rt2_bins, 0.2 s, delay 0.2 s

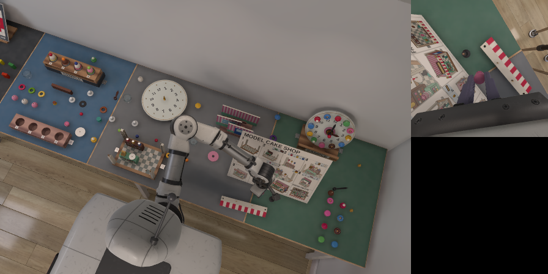R 543 -318 104, -7 -16 -98, -92 38 0, 21. Base. Camera 134 -147 1643, 34 9 -94, 34 -94 3

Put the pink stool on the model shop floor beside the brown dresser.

0 128 128 128 128 128 128 215 121 159 128
